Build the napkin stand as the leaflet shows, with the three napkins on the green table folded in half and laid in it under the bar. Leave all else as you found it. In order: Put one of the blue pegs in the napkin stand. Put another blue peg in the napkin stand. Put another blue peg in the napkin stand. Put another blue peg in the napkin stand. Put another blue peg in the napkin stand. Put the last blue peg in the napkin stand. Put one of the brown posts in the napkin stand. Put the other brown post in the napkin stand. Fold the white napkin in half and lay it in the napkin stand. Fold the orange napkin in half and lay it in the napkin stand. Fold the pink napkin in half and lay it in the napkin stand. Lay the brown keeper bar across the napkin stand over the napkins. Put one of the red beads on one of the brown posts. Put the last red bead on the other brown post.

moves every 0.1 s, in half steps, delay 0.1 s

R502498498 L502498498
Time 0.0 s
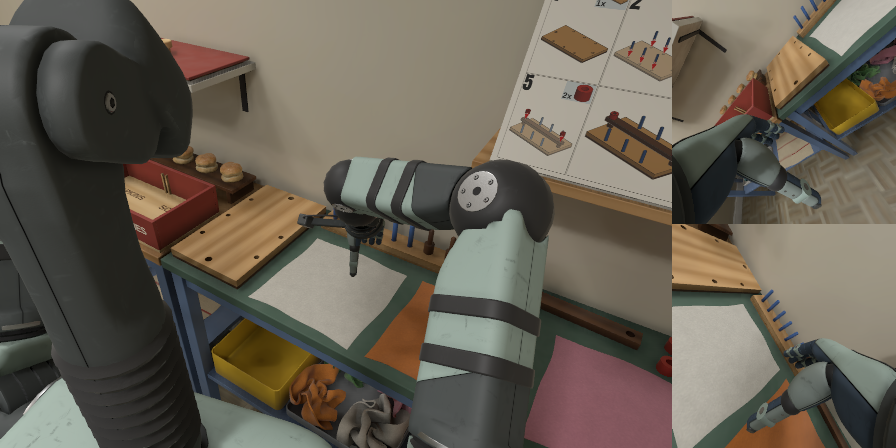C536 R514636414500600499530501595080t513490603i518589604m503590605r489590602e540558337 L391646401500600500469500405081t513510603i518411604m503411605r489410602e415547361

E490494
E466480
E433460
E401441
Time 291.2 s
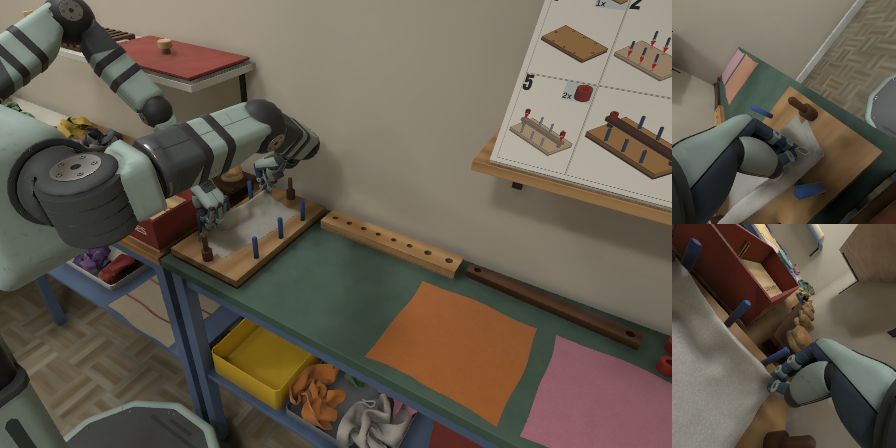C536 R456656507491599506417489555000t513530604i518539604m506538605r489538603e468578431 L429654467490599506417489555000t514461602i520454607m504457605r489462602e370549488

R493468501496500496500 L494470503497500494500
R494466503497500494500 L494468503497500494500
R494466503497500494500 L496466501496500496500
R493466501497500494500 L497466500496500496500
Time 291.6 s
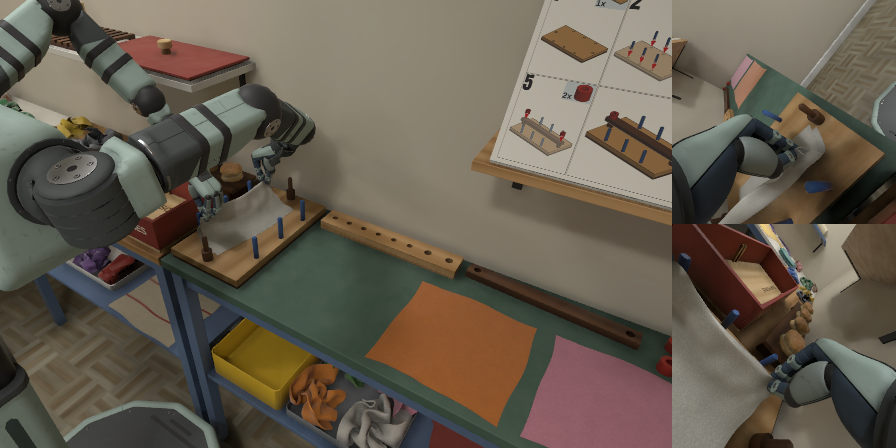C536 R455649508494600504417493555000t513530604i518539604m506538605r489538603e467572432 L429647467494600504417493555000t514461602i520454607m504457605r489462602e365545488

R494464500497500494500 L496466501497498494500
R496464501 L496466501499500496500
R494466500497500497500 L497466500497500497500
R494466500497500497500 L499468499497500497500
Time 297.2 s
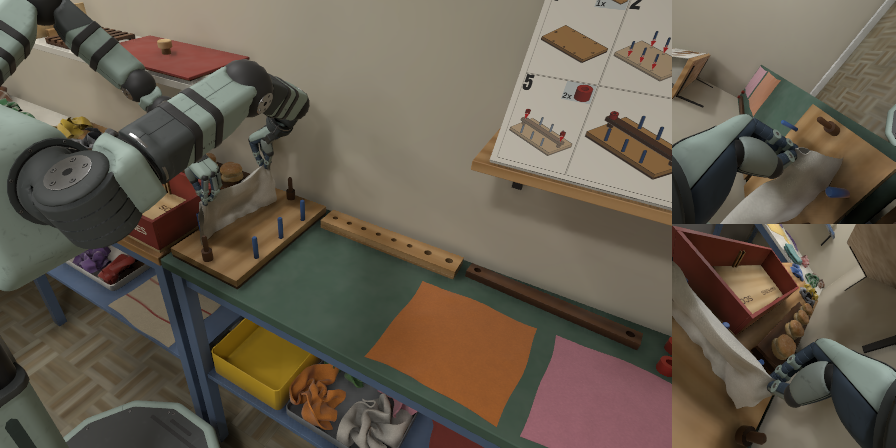C536 R457640508502600499416502555000t513530604i518539604m506538605r489538603e464563432 L430639466502600499417502555000t514461602i520454607m504457604r489462602e360543489

R513514487499500499500 L514514489
R516514487497500497500 L514514489499500496500
R516512487499500496500 L514512489
R514512486499500496500 L514514489499500499500
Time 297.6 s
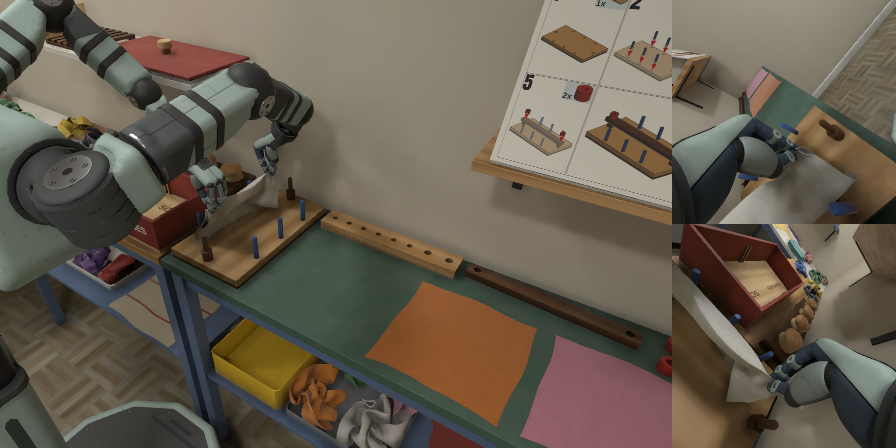C536 R460644505504600497417505555000t513530604i518539604m506538605r489538603e465565431 L434642464504600497417505555000t514461602i520454607m504457604r489462602e364546490

R514512486 L516514487497500497500
R513514487499500499500 L514514489
R514514489499500496500 L514514489499500496500e511524506
R514514489499500496500 L513514487e510526507
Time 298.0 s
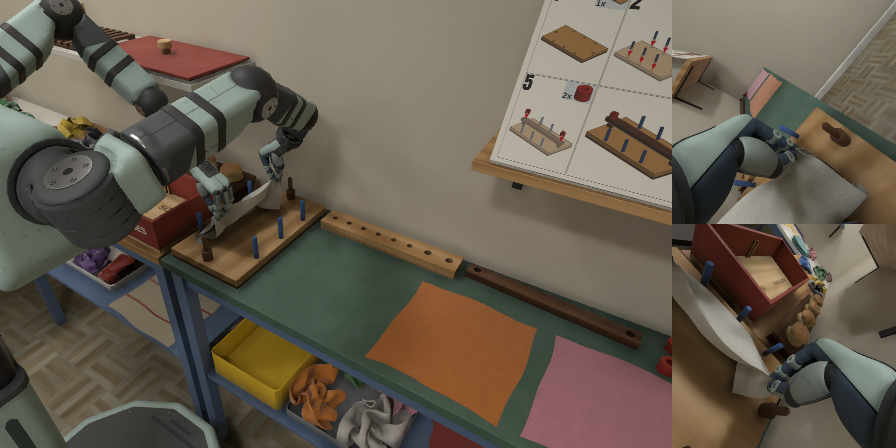C536 R464647503505600496417507555000t513530604i518539604m506539605r489538603e466566431 L438646462506600496417507555000t514461601i520454607m504457604r489462602e367550490

R513514487497500497500 L511514489499498496500e511520503
R513514487 L513514490e516522501
R513516487500500497500 L513516490499500499500
R514516489499500496500 L511516489497500497500
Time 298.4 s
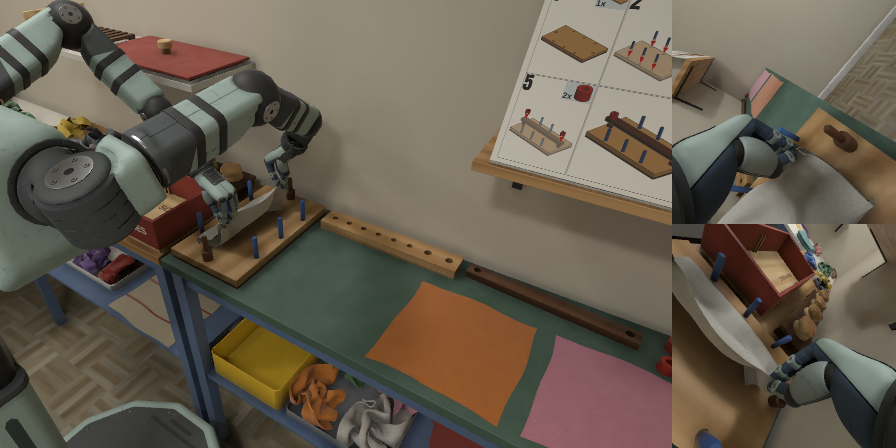C536 R467650500507600495417509555000t513530604i518539604m506539605r489538603e467567430 L441649460508600495417510555000t514461601i520454607m504457604r489462602e370555491

R511516489 L511516489
R511516489499500499500 L513516490500500497500
R513516487497500497500 L513516490499500496500
R511516489499500496500 L511516489
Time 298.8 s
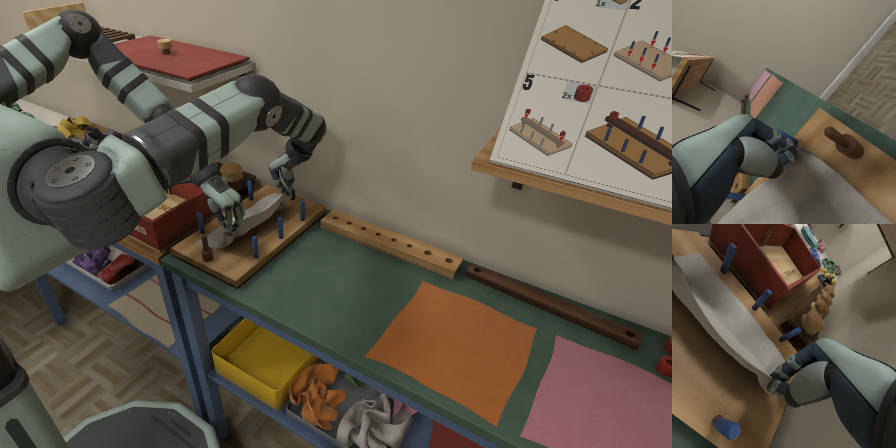C536 R471655498509599494417511555000t513530604i518539604m506539605r489538603e468570430 L444653457510599494417512555000t514461601i520454607m504457604r489462602e373559490

R510514490 L510516490499500499500
R508512491499500499500 L510514493
R507510493 L507510493500500497500
R504506493 L503506494
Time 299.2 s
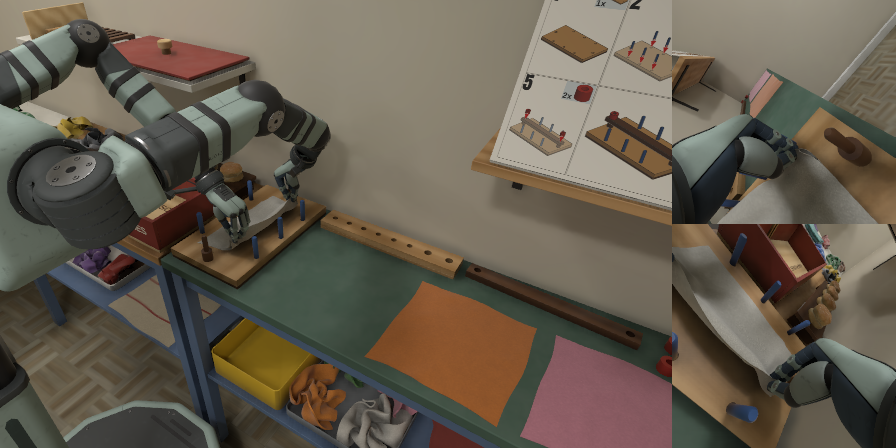C536 R474658497511599492417513554000t513530604i518539604m506539605r489538603e469572430 L447657456511599493417513554000t514461601i520454607m504457604r489462602e375563490

L500502497499500499500
R497498497
hold
hold
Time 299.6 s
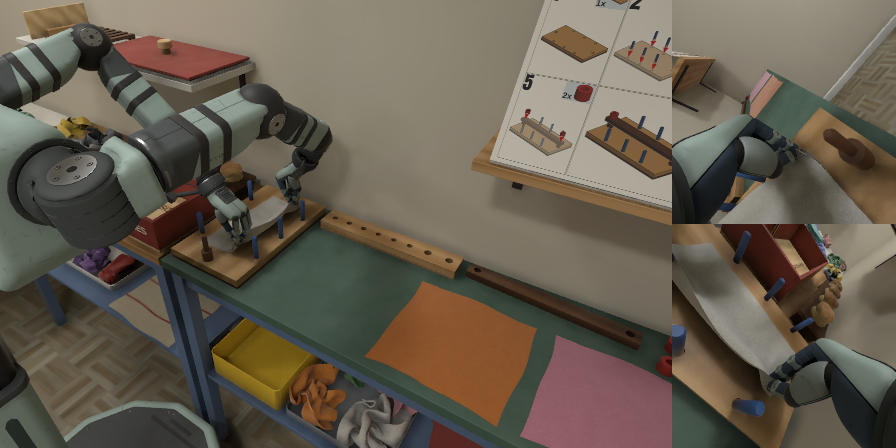C536 R474659496511599492417513554000t513530604i518539604m506539605r489538603e469572430 L447657455512599492417514554000t514461601i520454607m504457604r489462602e375563490

hold
R497502497i498485493 L499502499m500505497
R497504497t502516494i499492496m498498497r500504500 L499504499t500491496i497514494m500501498r500496500
R499506499t500503499i500506501m498508500r500509500 L499506499t499505501i498501498m499494500r499487501
R499504499t500495501i500515501m498516500r500515500 L497506500t498515503i499490500m499489501r499485501
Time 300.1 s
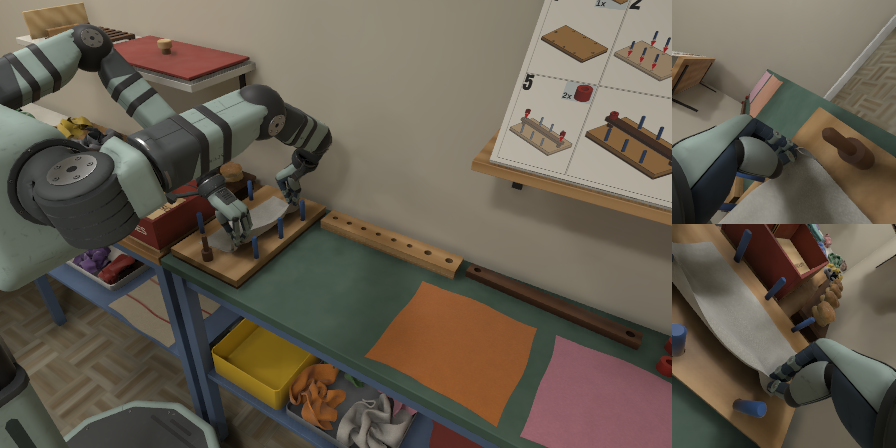C536 R474660496511599492417513554000t513530603i518541605m505540605r489542602e469573430 L447658455512599492417514554000t514461601i520453607m504454604r489457602e376564490

R497502497t500492501i499514500m498516500r500511500 Lt499517503i499490499m499489501r500490500
Ri500513500m499511500r501508499 Lt500514502i499491499m500493501r501492499
Ri500506500m500504500r500505500 Lt500505501i499497499r501496499
Rt500499500i500502500 L499498499
